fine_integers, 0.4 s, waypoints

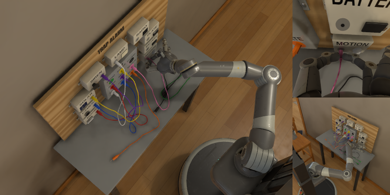R 765 -29 79, 79 9 -61, 11 -99 0, 5, tips 0 -16 158, 30 126 156, 0 12 161, -30 124 158. Base. Camera 234 574 1490, 26 -28 -92, -70 -71 3
76457,-2868,7870,-27674,-1554,-13706,538,0,-1620,15839,3034,12574,15603,0,1248,16088,-3035,12409,15757,0,0,0

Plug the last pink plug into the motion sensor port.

76471,-2873,7867,-27666,-1534,-13727,652,0,-1826,15847,3034,12565,15612,0,1342,16094,-3034,12509,15756,11,0,1
